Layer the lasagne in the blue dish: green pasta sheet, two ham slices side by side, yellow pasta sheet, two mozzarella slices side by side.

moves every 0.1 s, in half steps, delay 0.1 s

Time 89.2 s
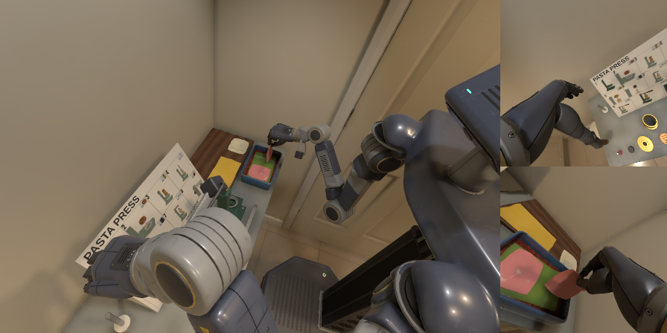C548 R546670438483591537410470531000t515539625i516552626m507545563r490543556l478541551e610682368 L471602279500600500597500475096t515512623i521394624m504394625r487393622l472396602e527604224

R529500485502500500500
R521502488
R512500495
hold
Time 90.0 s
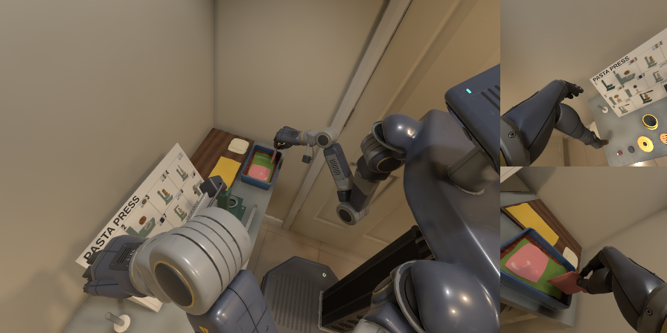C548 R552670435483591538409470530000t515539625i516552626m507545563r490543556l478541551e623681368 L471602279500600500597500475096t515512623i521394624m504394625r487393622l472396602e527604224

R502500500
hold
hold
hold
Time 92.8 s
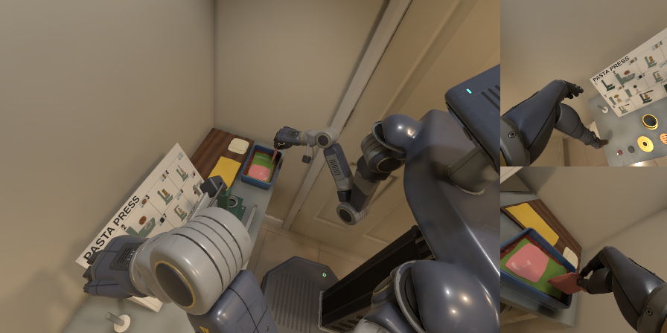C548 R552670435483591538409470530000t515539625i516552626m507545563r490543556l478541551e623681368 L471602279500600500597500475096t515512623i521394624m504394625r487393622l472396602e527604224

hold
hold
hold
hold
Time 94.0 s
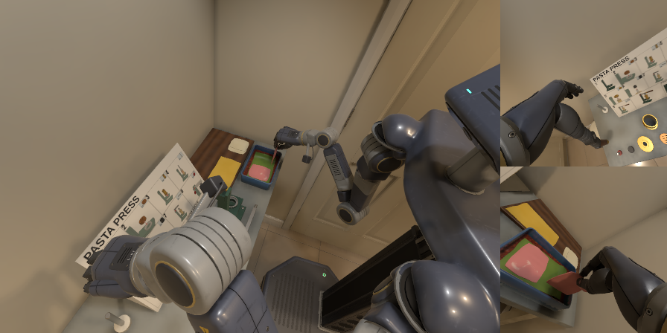C548 R552670435483591538410470531000t515539625i516552626m507545563r490543556l478541551e623681368 L471602279500600500597500475096t515512623i521394624m504394625r487393622l472396602e527604224

R515512488e557488504
R513514493e547488505
R506516497e532490503
R498516500
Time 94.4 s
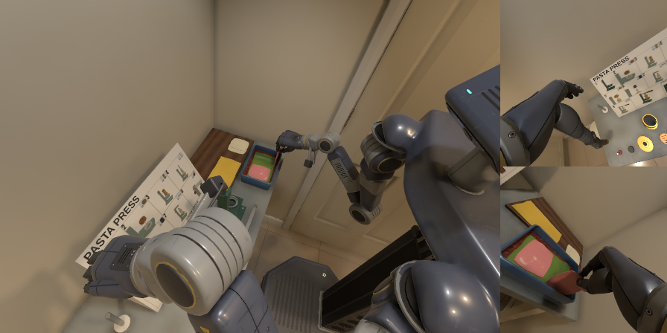C548 R554674433484591539410470531000t515539625i516552626m507545563r490543556l478541551e637678368 L471602279499600500597500475096t515512623i521394624m504394625r487393622l472396602e527604224

R488518505
R481520508
R473520511
R467524514
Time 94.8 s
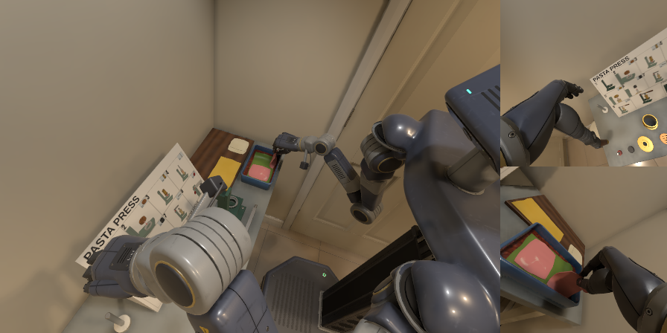C548 R550678435483591539410470531000t515539625i516552626m507545563r490543556l478541551e635679368 L471602279500600500597500475096t515512623i521394624m504394625r487393622l472396602e527604224

R463532514
R461536514
R463536514
R467536514
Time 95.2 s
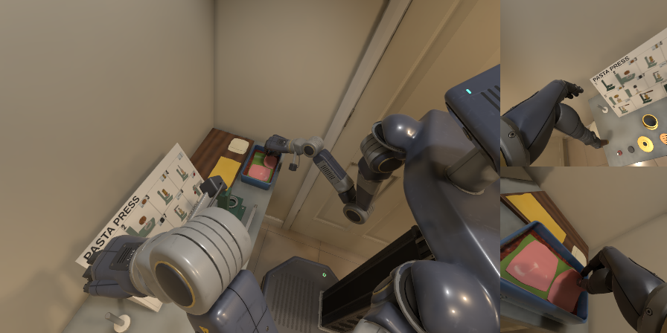C548 R541686438484591538410471531000t515539625i516552626m507545563r490543556l478541551e628681369 L471602279500600500597500475096t515512623i521394624m504394625r487393622l472396602e527604224

R473532511
R479524508
R487516505
R492510505
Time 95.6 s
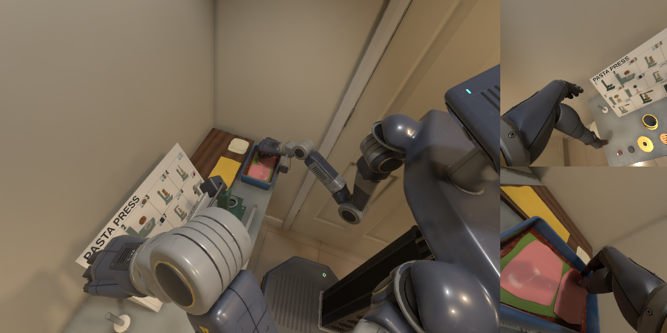C548 R536692440484591538410471531000t515539625i516552626m507545563r490543556l478541551e624681369 L471602279500600500597500475096t515512623i521394624m504394625r487393622l472396602e527604224

hold
R502502502
hold
hold
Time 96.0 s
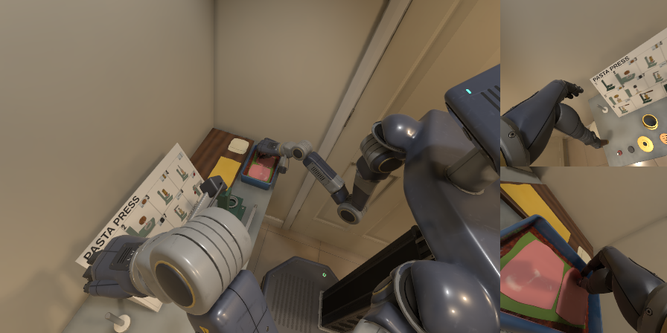C548 R535692440483591539410470531000t515539625i516552626m507545563r490543556l478541551e624681369 L471602279499600500597500475096t515512623i521394624m504394625r487393622l472396602e527604224

R502496500t501513496i502488496
R502494500t501504498i501497499m500499502r500500502l500499501
R502490500t500488500i499513501m500500506r500499504l501498505
R502484502t500478499i498524500m500499510r500499506l501497506
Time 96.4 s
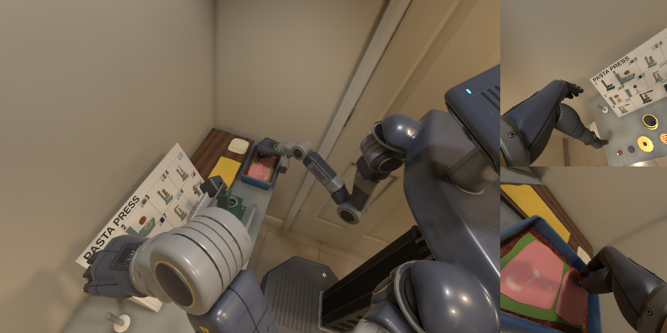C548 R536691440483591539410470531000t515536625i517552626m507544565r490542558l478540553e623681369 L471602279500600500597500475096t515512623i521394624m504394625r487393622l472396602e527604224

R502476502t500478499i498527500m500499509r500499504l501499506
R500468500498502500500t500486499i499520498l500500504
R498466500492512505500i500507499r500500502
R496468500489524511500l500500502
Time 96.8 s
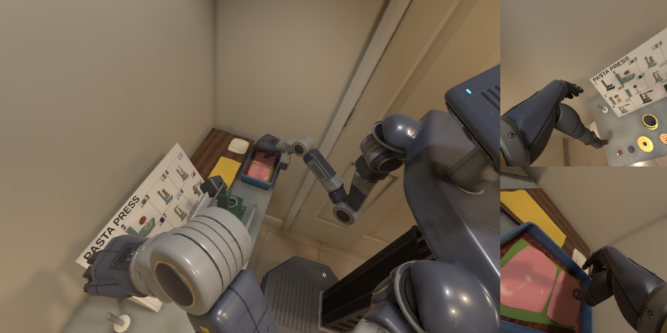C548 R535685440484591537411470535031t515516624i515580626m507543574r490541563l478539559e618682368 L471602279500600500597500475096t515512623i521394624m504394625r487393622l472396602e527604224

R488472497487530513500r500500502
R479478496485530514500r500500502
R475482495485530514500
R473488495485530514500r500499501
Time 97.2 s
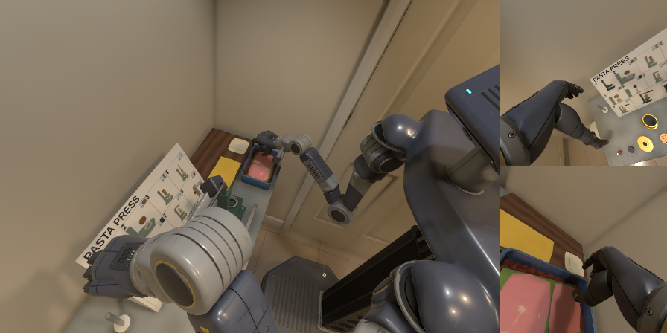C548 R532681440482593532423467555031t515515624i515578626m507543574r490541565l478539560e614682368 L471602279499600500597500475096t515512623i521394624m504394625r487393622l472396602e527604224

R473494495485530514500r500499501
R473496495485530514500
R471496493485530514500
R471498495485530514500
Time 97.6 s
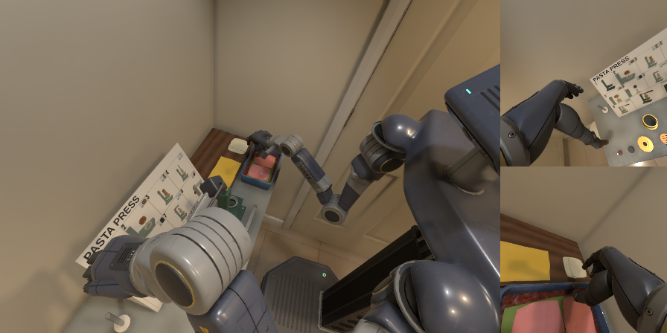C548 R524679438479594525444467576031t515515624i515578626m507543574r490540566l479539560e604681367 L471602279499600500597500475096t515512623i521394624m504394625r487393622l472396602e527604224

R471500495487530513500
R471500495487530511500
R471500493485530514500
R473500495485530514500e453486479
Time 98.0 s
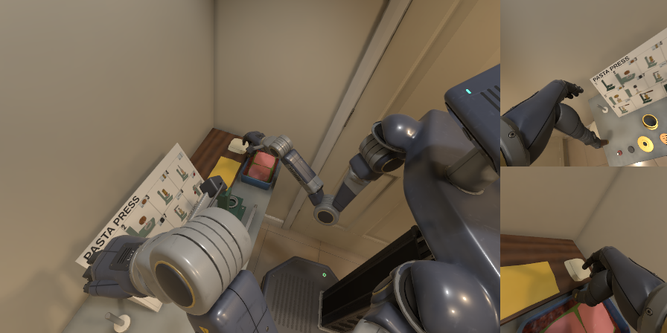C548 R518679437475595521464471589031t515515624i515578626m507543574r490540566l479539560e598680365 L471602279499600500597500475096t515512623i521394624m504394625r487393622l472396602e527604224

R473500495485528514500
R471502493485528514500
R473502495485530514500
R473502495485530514500
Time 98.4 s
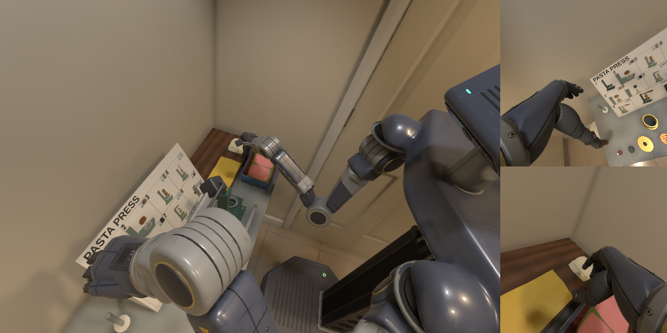C548 R511680435470594517487479597031t515515624i515578626m507543574r490540566l479539560e588677361 L471602279499600500597500475096t515512623i521394624m504394625r487393622l472396602e527604224

R473506495485530512500
R473508495487530511500
R475512495487530513500
R477516494485530514500
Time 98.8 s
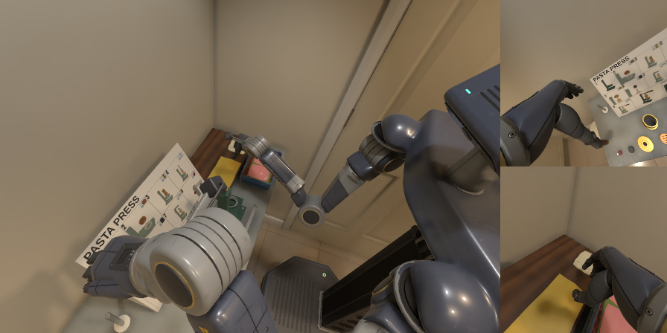C548 R504682433463592514515490598031t515515624i515578626m507543574r490540566l479539560e577672358 L471602279500600500597500475096t515512623i521394624m504394625r487393622l472396602e527604224

R486520498485528514500
R494522501489524511500
R500514500495514507500
R502504500498504502500
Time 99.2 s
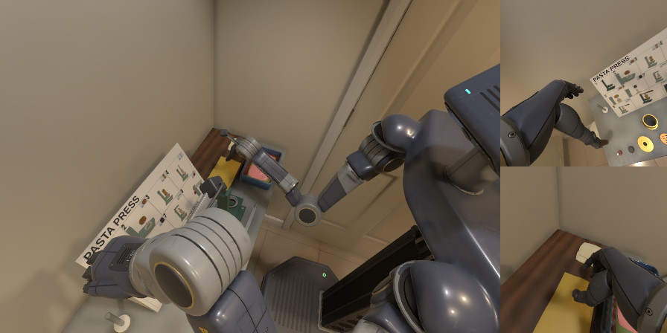C548 R501686433459590514532500595031t515515624i515578626m507543574r490540566l479539560e574669357 L471602279500600500597500475096t515512623i521394624m504394625r487393622l472396602e527604224

hold
hold
R502510502
R502522502
R502530502
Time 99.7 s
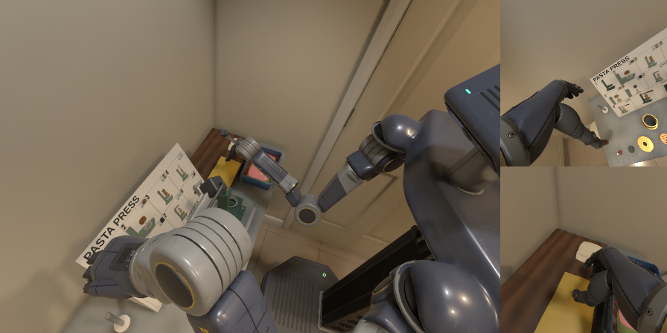C548 R501688433459590514532500595031t515515624i515578626m507543574r490540566l479539560e575670357 L471602279500600500597500475096t515512623i521394624m504394625r487393622l472396602e527604224

R504534502
R504532502
R502528500
R502522500498500500500
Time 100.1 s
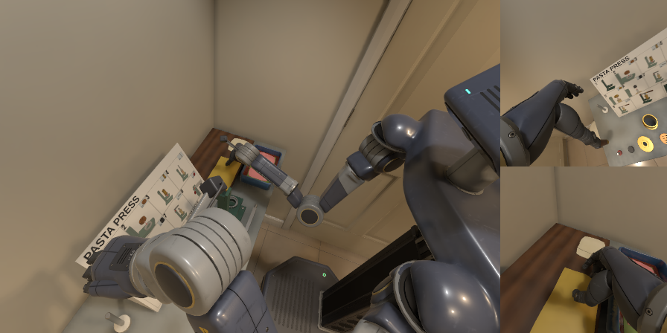C548 R501695433459590514532500595031t515515624i515578626m507543574r490540566l479539560e578672358 L471602279500600500597500475096t515512623i521394624m504394625r487393622l472396602e527604224

R502514500
R502506502
hold
R502504502
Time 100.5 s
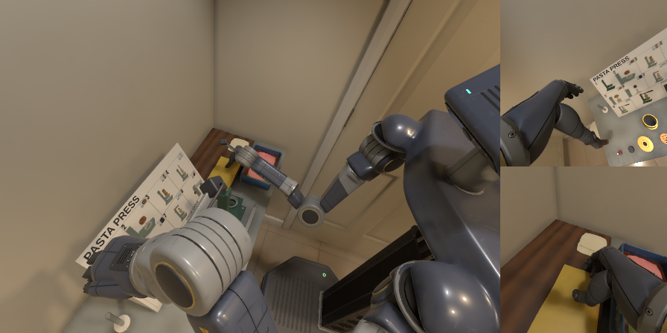C548 R501697433458590513532501595031t515515624i515578626m507543574r490540566l479539560e578672358 L471602279499600500597500475096t515512623i521394624m504394625r487393622l472396602e527604224

Ri500500499
R502504500t501504500i500495499
R500504496t501512501i500488500
R499502492t500512500
R499502492t500511500i500489500
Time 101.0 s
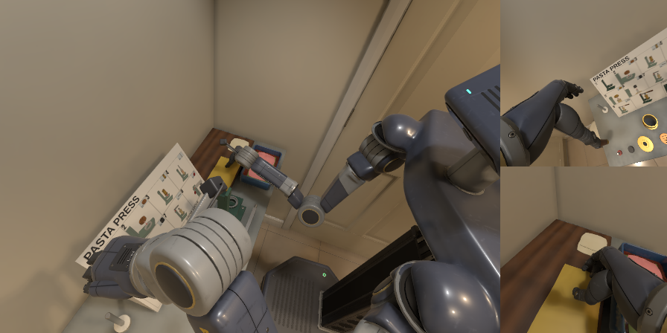C548 R501697432458590513532501595021t516521625i515572626m507543574r490540566l479539560e578672358 L471602279500600500597500475096t515512623i521394624m504394625r487393622l472396602e527604224

R499504492t499511500i500487500
R499502494t500510500i500494500
R502502496t500504500i501492500
Rt500503499i501496499
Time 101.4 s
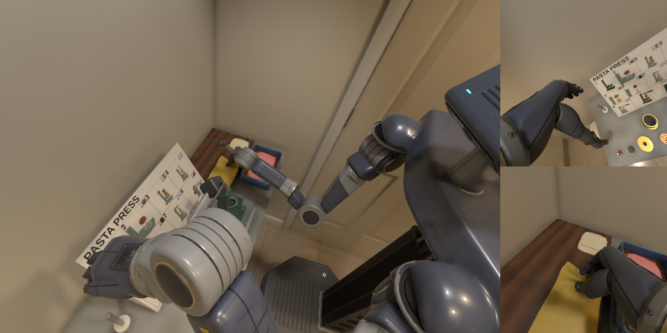C548 R501697431458590513532501595004t516533625i515562626m507543574r490540566l479539560e578672357 L471602279500600500597500475096t515512623i521394624m504394625r487393622l472396602e527604224

Rt500505499i501491498m500500499r500500499l500500499
Rt500509497i501488496m500500497r500500497l501500497
R502502500i501491497
Rt500505499i501496499m500500497r500500497l501501497
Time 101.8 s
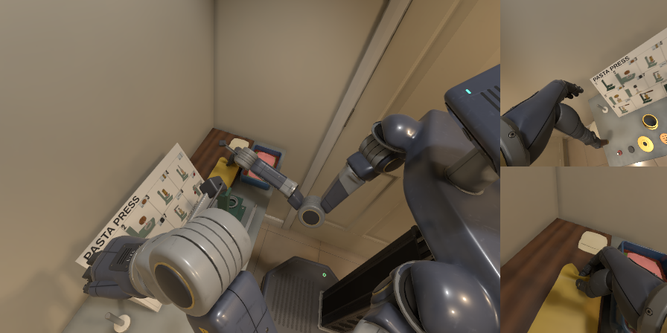C548 R501697430459590513532501595000t516537623i517553624m507543572r490540564l479539558e578672357 L471602279500600500597500475096t515512623i521394624m504394625r487393622l472396602e527604224

Rt499502500i500499500m500500497r500500497l501500497
Rm500500497r500500497l500500498
R502500502t499503499i500497499m500500497r500501498l500501498
R502498502t500504499i501496499
Ri501495499m500501498r500501499l500501499
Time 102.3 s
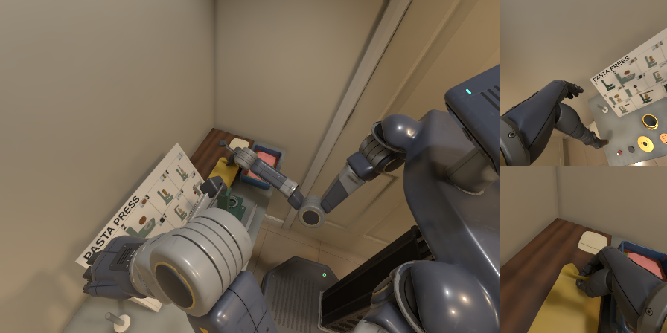C548 R501697430459590513532501595000t516537624i517554625m507544567r490541560l479540554e578672357 L471602279500600500597500475096t515512623i521394624m504394625r487393622l472396602e527604224

Rt499502499i500497499
Rt499503499
R502496500m500500501l500500501
R502490500r499500501
R500482500
R500470498
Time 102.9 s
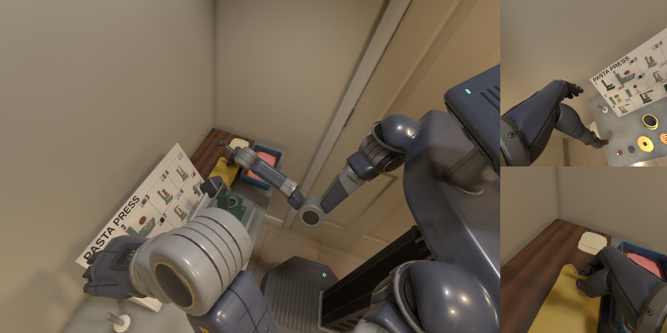C548 R501696430459590513532501595000t516537624i516554625m507544567r490541560l478541555e578671357 L471602279500600500597500475096t515512623i521394624m504394625r487393622l472396602e527604224

R502458496
R499448494e477484488
R499440490e472480487
R497444488e477480490
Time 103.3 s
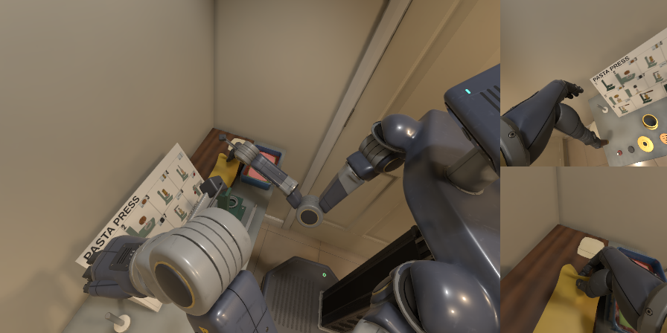C548 R500686429459590513532501595000t516537624i516554625m507544568r490541560l478541555e573669355 L471602279500600500597500475096t515512623i521394624m504394625r487393622l472396602e527604224

R497456490e481484494
R499474494
R502490498
hold
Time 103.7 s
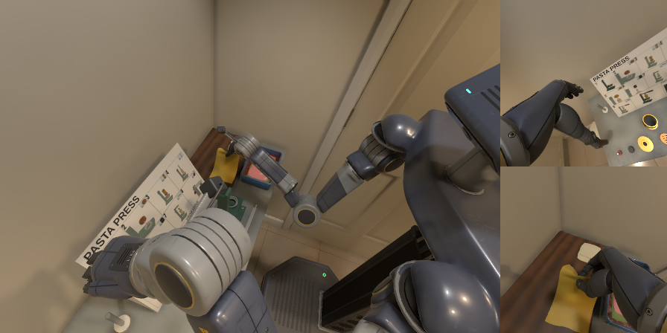C548 R499678427459590513532501595000t516537624i516554625m507544568r490541560l478541555e571666354 L471602279500600500597500475096t515512623i521394624m504394625r487393622l472396602e527604224

hold
hold
R506476497506500497500
R507450493513500495500
R509430489517500494500
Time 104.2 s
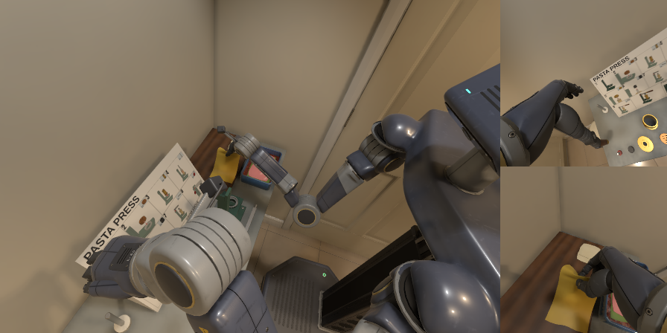C548 R500674427460590516532497595000t516537624i516554625m507544568r490541560l478541555e570666354 L471602279500600500597500475096t515512623i521394624m504394625r487393622l472396602e527604224

R512420485519500494500
R524414479521500494500
R536416476525500491500
R546436475529500491500
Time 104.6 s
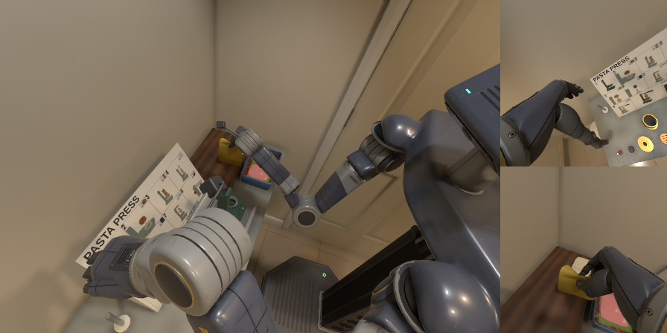C548 R503659424464589528531483594000t516537624i516554625m507544568r490541560l478541555e569664352 L471602279500600500597500475096t515512623i521394624m504394625r487393622l472396602e527604224

R550460477533500490500
R556478478533502488500t500504499i501496499
R560490477533502488500i501495499r500501499
R560500475533500488500t500505499m500500499l501500499
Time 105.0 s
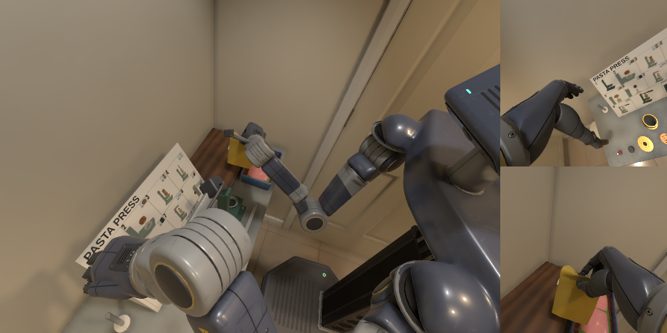C548 R515648418472581551529456585000t516537624i516554625m507544568r490541560l478541555e581672353 L471602279500600500597500475096t515512623i521394624m504394625r487393622l472396602e527604224

R560504477533500488500t500506498i501494498m500500498r500501498l501500498
R558508480533500488500i501494498
R552510480529500489500m500500498
R541510486519500494500r500500499
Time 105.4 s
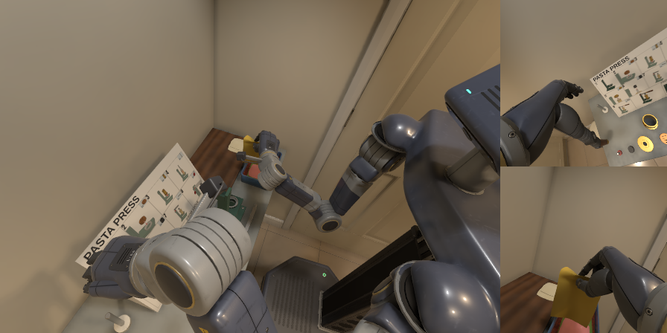C548 R528649414478568570524434571000t516537624i517554625m507544566r490542558l479541553e599680360 L471602279500600500597500475096t515512623i521394624m504394625r487393622l472396602e527604224

R531510493510500497500t500505499
R516508496504500498500t499504499i500495498
R506504499t499503499i500496499m500500501r500500501l500500501
Rm500500502
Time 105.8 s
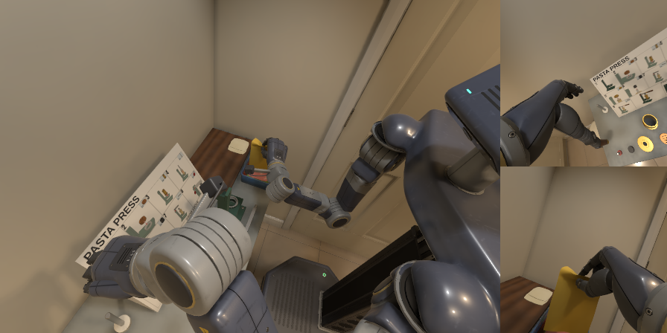C548 R533650412479563575522428566000t516537624i516554625m507544565r490542558l479541553e604681363 L471602279500600500597500475096t515512623i521394624m504394625r487393622l472396602e527604224

Rr500500502
Rm500500502l501500501
hold
hold
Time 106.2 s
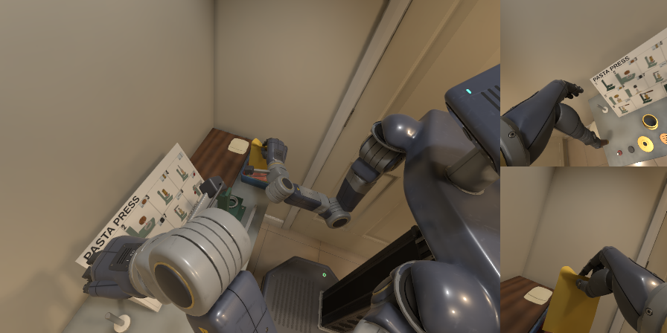C548 R533650412480563575522428566000t516537624i516553625m507544567r490542560l479541554e604681363 L471602279500600500597500475096t515512623i521394624m504394625r487393622l472396602e527604224

hold
hold
hold
hold
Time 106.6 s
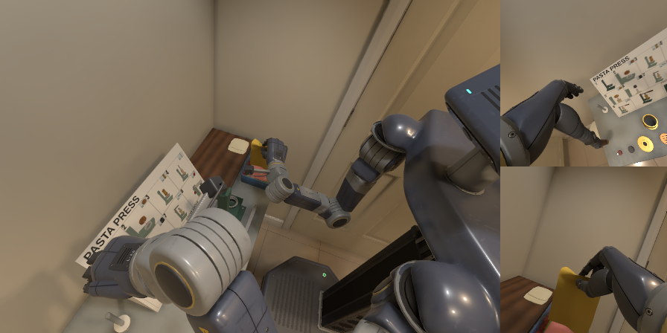C548 R533650412480563575522428566000t516537624i516553625m507544568r490542560l479541554e604681363 L471602279500600500597500475096t515512623i521394624m504394625r487393622l472396602e527604224

hold
hold
hold
hold
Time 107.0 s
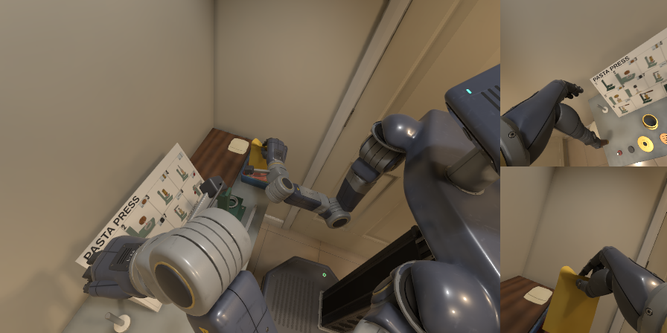C548 R533650412480563575522428566000t516537624i516553625m507544568r490542560l479541554e604681363 L471602279500600500597500475096t515512623i521394624m504394625r487393622l472396602e527604224

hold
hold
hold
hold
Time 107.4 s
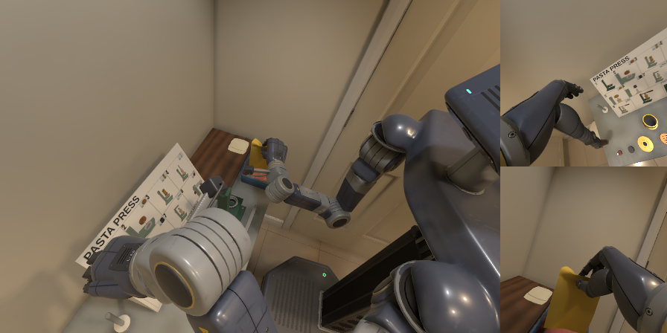C548 R533650412480563575522428566000t516537624i516553625m507544568r490542560l479541554e604681363 L471602279500600500597500475096t515512623i521394624m504394625r487393622l472396602e527604224

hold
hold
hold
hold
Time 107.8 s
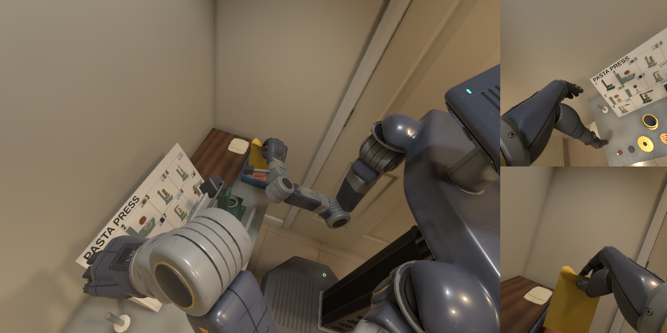C548 R533650412480563575522428566000t516537624i516553625m507544568r490542560l479541554e604681363 L471602279500600500597500475096t515512623i521394624m504394625r487393622l472396602e527604224

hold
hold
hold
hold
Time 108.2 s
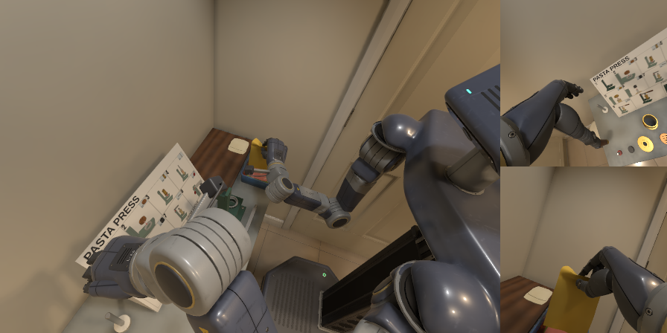C548 R533650412480563575522428566000t516537624i516553625m507544568r490542560l479541554e604681363 L471602279500600500597500475096t515512623i521394624m504394625r487393622l472396602e527604224

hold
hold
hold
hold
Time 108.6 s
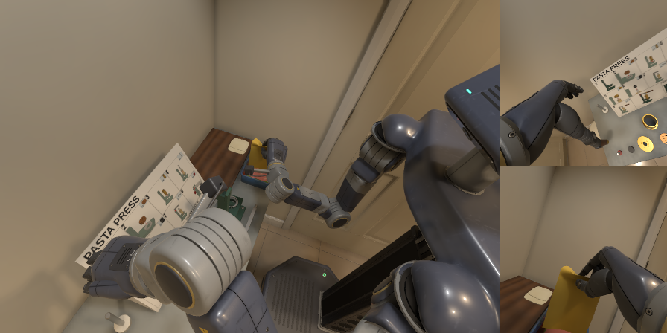C548 R533650412480563575522428566000t516537624i516553625m507544568r490542560l479541554e604681363 L471602279500600500597500475096t515512623i521394624m504394625r487393622l472396602e527604224

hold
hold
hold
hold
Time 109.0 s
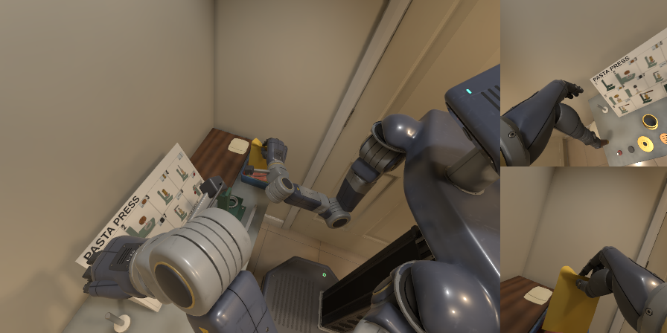C548 R533650412480563575522428566000t516537624i516553625m507544568r490542560l479541554e604681363 L471602279500600500597500475096t515512623i521394624m504394625r487393622l472396602e527604224

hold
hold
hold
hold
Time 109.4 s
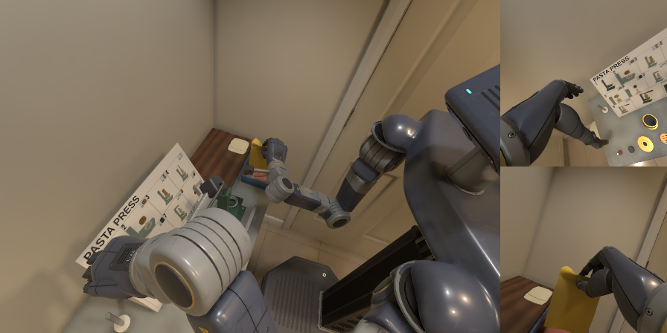C548 R533650412480563575522428566000t516537624i516553625m507544568r490542560l479541554e604681363 L471602279500600500597500475096t515512623i521394624m504394625r487393622l472396602e527604224

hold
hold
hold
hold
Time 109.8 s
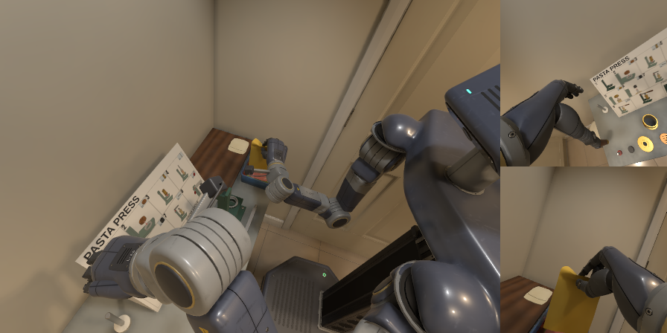C548 R533650412480563575522428566000t516537624i516553625m507544568r490542560l479541554e604681363 L471602279500600500597500475096t515512623i521394624m504394625r487393622l472396602e527604224

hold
R499504494500504500500
R495510487500506500500
R492518483500506502500
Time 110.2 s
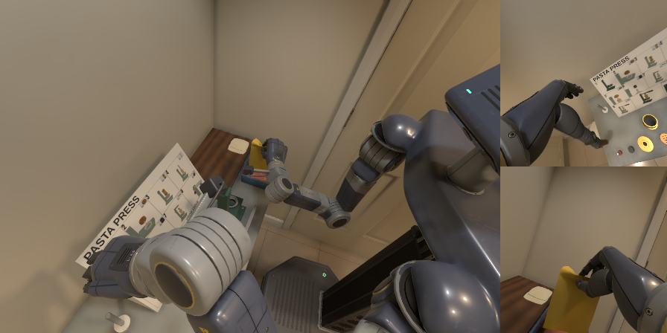C548 R533651411481563575523428566000t516537624i516553625m507544568r490542560l479541554e603681362 L471602279500600500597500475096t515512623i521394624m504394625r487393622l472396602e527604224

R492526483500506500500
R494530485500506500500
R495530488500506500500
R498528496500506500500
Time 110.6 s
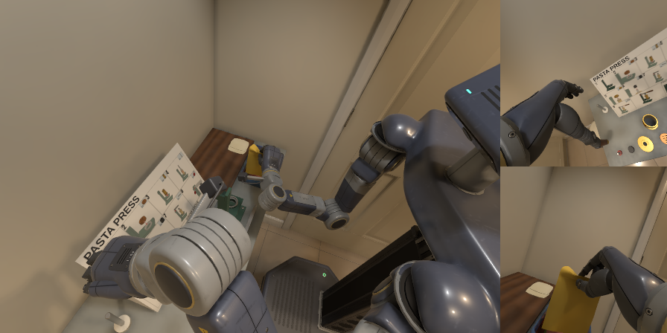C548 R531657407484562576526428564000t516537624i516553625m507544568r490542560l479541554e601680361 L471602279500600500597500475096t515512623i521394624m504394625r487393622l472396602e527604224

R503526506498506500500e501500494
R508522517
R513514527
R518512540488500505500
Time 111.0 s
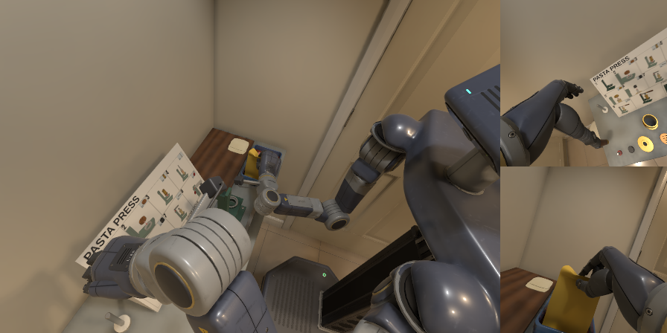C548 R531662409487563577528428564000t516537624i516553625m507544568r490542560l479541554e603681361 L471602279500600500597500475096t515512623i521394624m504394625r487393622l472396602e527604224

R520514552475500511500
R525520560469500513500
R525528564467500516500t500504499
R527538565467500516500
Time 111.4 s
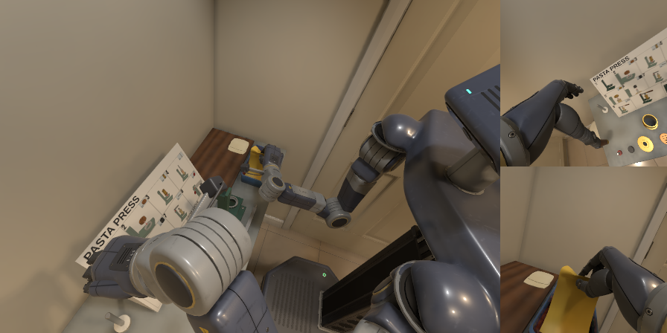C548 R535667420481574564533444575000t516537624i516553625m507544568r490542560l479541554e606681364 L471602279500600500597500475096t515512623i521394624m504394625r487393622l472396602e527604224

R527546563467500514500
R525554560469500513500t500505499
R522558554469500515500i501496498
R521558548467500516500t500507498i501495498m500500499r500500499
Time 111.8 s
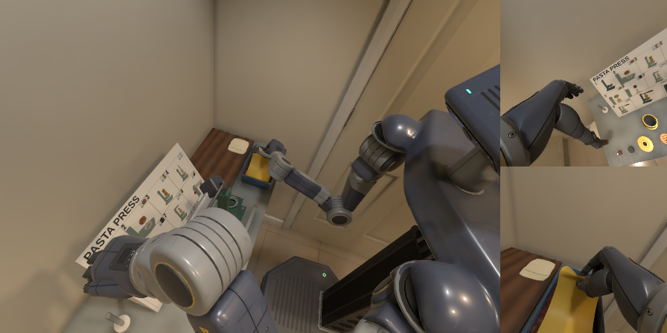C548 R540679433473585544539467586000t515537624i516553625m507544568r490542560l479541554e611682367 L471602279500600500597500475096t515512623i521394624m504394625r487393622l472396602e527604224

R518554540467500516500i501494498l500500499
R515546531467500514500t500507498i501493498m500500498r500500498l500500498
R513536523469500513500r500501498
R507518511483500510500m500500498
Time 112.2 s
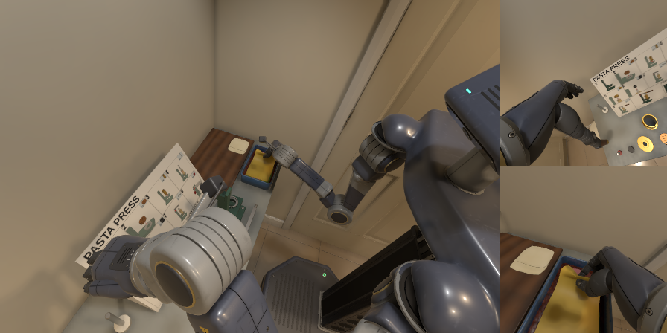C548 R543690440463590522541494591000t515537624i516553625m507544566r490542559l479541553e611682367 L471602279500600500597500475096t515512623i521394624m504394625r487393622l472396602e527604224

R504504504494500503500t500506498i501494498
R502500500t500505499i501496499m500500501r500500501l500500501
Rr500499501
Rm500500502r500499502
